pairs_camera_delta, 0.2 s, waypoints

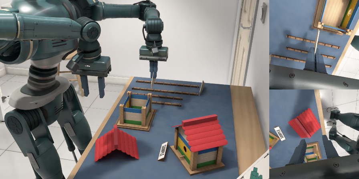R -127 10 961, 3 85 52, -97 -10 21, 40. L 80 -61 1285, 2 90 45, -97 -9 21, 1. Base. Camera 1513, -1 -90 -44

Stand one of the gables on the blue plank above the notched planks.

R: position x=+0 y=+0 z=+0 rotation rx=-0.2 ry=+0.3 rz=+0.7 | L: position x=-74 y=+27 z=-53 rotation rx=-0.7 ry=+0.6 rz=+0.4 grip=-1 | base forward=+0 left=+0 turn_left=+0.0
